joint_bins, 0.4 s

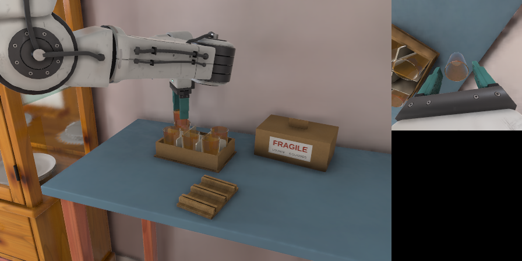R joints 27 79 -90 84 79 -89 103, 937 85 79, 0 0 -100, 72 69 0, 72. Torso joints 408. Base. Camera 8 -416 461, 83 40 -39, 43 -90 0

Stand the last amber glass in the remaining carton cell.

128 128 128 128 128 128 128 127 128 128 128 128
